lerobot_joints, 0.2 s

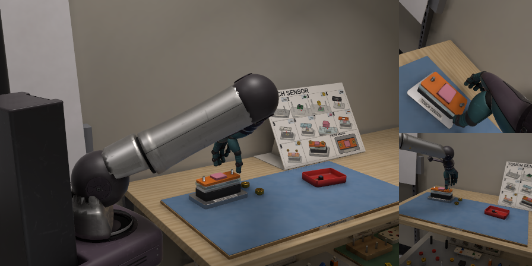R joints 40 64 70 80 -27 57 -66, 590 89 108, 1 0 -100, 11 99 0, 76, tips 15 2 124, 21 92 126, 4 93 126, -12 93 121, -27 94 107. Torso joints 686. Base. Camera -451 -729 571, 72 64 -26, 66 -75 -1
{"j1.pos": 40.5, "j2.pos": 64.1, "j3.pos": 70.5, "j4.pos": 80.3, "j5.pos": -26.7, "j6.pos": 57.0, "j7.pos": -65.6, "grip.pos": 79, "thumb_x.pos": 15.2, "thumb_y.pos": 1.6, "thumb_z.pos": 124.3, "index_x.pos": 21.1, "index_y.pos": 92.2, "index_z.pos": 125.7, "middle_x.pos": 4.2, "middle_y.pos": 92.9, "middle_z.pos": 125.5, "ring_x.pos": -12.4, "ring_y.pos": 93.0, "ring_z.pos": 121.4, "little_x.pos": -27.3, "little_y.pos": 94.4, "little_z.pos": 107.2, "t1.pos": 686.4, "forward.pos": 0.0, "left.pos": 0.0, "turn_left.pos": 0.0}

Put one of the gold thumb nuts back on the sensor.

{"j1.pos": 30.8, "j2.pos": 71.6, "j3.pos": 69.6, "j4.pos": 60.1, "j5.pos": -27.7, "j6.pos": 71.2, "j7.pos": -77.2, "grip.pos": 80, "thumb_x.pos": 15.3, "thumb_y.pos": 1.0, "thumb_z.pos": 124.4, "index_x.pos": 20.6, "index_y.pos": 92.6, "index_z.pos": 125.7, "middle_x.pos": 4.2, "middle_y.pos": 93.2, "middle_z.pos": 125.4, "ring_x.pos": -12.4, "ring_y.pos": 92.8, "ring_z.pos": 121.4, "little_x.pos": -27.8, "little_y.pos": 95.0, "little_z.pos": 107.0, "t1.pos": 686.3, "forward.pos": 0.0, "left.pos": 0.1, "turn_left.pos": 0.0}
